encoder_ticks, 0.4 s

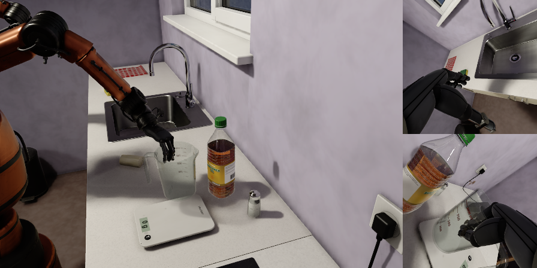R joints 75 44 13 87 70 -49 -46, 178 -763 168, -11 -24 -96, -40 -88 26, 0, tips 15 33 104, 18 43 106, 6 40 104, -10 41 102. L joints -9 43 42 107 -87 62 95, 458 -89 370, 0 0 -100, -100 0 0, 81, tips 13 10 103, 18 -89 104, 3 -89 105, -11 -90 102. Torso joints 353. Camera -554 -1180 681, 82 34 -46, 37 -93 -4
2905,2545,2201,3033,2842,1491,1528,0,15,33,104,18,43,106,6,40,104,-10,41,102,1944,2532,2531,3266,1058,2759,3130,81,13,10,103,18,-89,104,3,-89,105,-11,-90,102,353

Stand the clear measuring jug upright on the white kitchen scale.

2922,2615,2183,2932,2913,1466,1515,0,15,68,82,15,18,92,4,32,99,-10,37,100,1945,2531,2531,3267,1058,2758,3130,81,13,10,103,18,-89,104,3,-89,105,-11,-90,102,353
